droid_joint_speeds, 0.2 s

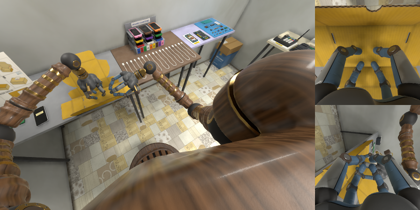R joints 52 29 -69 112 87 -73 -10, 598 45 934, 2 95 -32, 66 23 71, 23, tips 0 -23 179, 20 0 179, 0 19 179, -20 0 179. L joints 40 71 -86 97 71 -96 11, 702 164 848, 0 0 -100, -71 70 0, 49, tips 0 37 182, 35 -2 181, -3 -32 180, -32 -2 180. Torso joints 269. Base. Head -26 61. Camera 97 -29 1495, 43 -22 -88, -44 -90 0

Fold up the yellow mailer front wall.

[0.21, -0.06, -0.03, 0.22, -0.18, -0.11, 0.36, 0.95, 0.000, 0.044, -0.020, -0.051, 0.000, -0.029, 0.000, -0.050, -0.029, 0.044, 0.000, -0.029, 0.11, -0.04, -0.02, 0.22, -0.01, -0.06, 0.10, 0.70, 0.000, -0.051, -0.012, -0.050, 0.006, -0.007, 0.011, 0.039, -0.002, 0.039, 0.011, -0.002, 0.000, 0.000, 0.000, 0.00, 0.00, 0.00]
